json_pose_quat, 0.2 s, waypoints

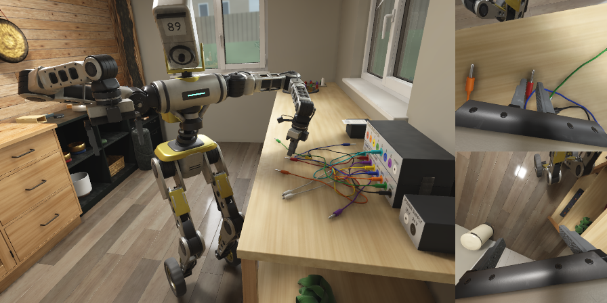R 314 -344 260, 0 0 -100, 0 100 0, 110. L 291 345 41, -22 -10 -97, -37 93 -1, 21. Base. Camera 1064 -433 507, -80 47 -38, 53 85 -6
{"right": {"position": [0.314, -0.344, 0.260], "rotation": [0.000, 0.001, 1.000, 0.000], "gripper": 0.110}, "left": {"position": [0.291, 0.345, 0.041], "rotation": [0.120, 0.189, -0.974, 0.026], "gripper": 0.021}, "base": [0.000, 0.000, 0.000]}

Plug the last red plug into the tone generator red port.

{"right": {"position": [0.315, -0.344, 0.260]}, "left": {"position": [0.289, 0.344, 0.017], "rotation": [0.119, 0.189, -0.974, 0.026]}}
